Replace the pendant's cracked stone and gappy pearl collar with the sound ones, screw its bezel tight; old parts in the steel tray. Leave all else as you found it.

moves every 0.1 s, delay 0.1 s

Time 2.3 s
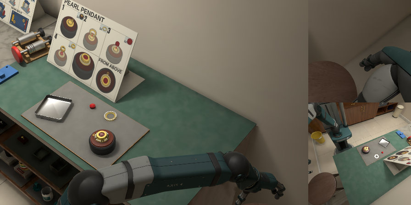C545 R583759415500600499596500528096t515488623i521606624m504606625e471700379

hold
Rm500498500
Ri498500500m500481499
Ri496500500m500456485
Ri495500500m501445462
Rm502460457
Ri498500500m502483470
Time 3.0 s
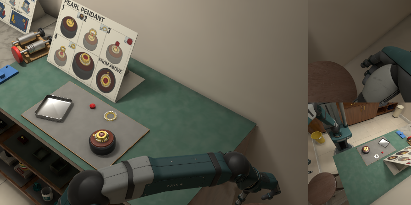C545 R583759415500600499596500528073t515488623i516604624m505547591e471700379

hold
Rm500499494
Rt500501500i500499500m500500495
R495500503500499500500t500512501i500489501
R487500508499497500500t500513501i500487501
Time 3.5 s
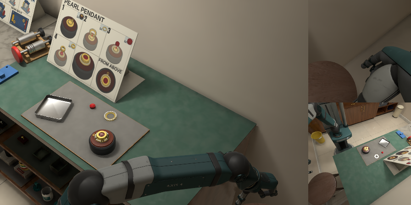C545 R582759415500600499596500529066t515492624i516601625m506544575e471699379

R474500515498494499500t500513499i499485495
R462501522498490499500t500511493i500488489
R454501527497488499500t500507493i500494492
R451501529497487499500t500503494i500498495
R451502530498487498500t500503495i499500500
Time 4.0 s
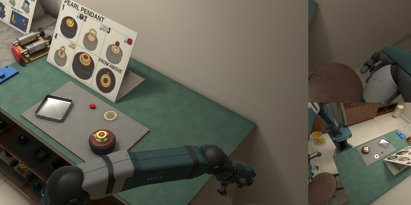C545 R563760426503600495589499545040t515508617i515583616m506544574e457694378

R449502531498486499500t500504499i500496499m500500499
R448501532497485499500t500502497i500500499m500500499
R448501532497484499500m500500501
R449502532498484498500m500500501
R449502532498484499500
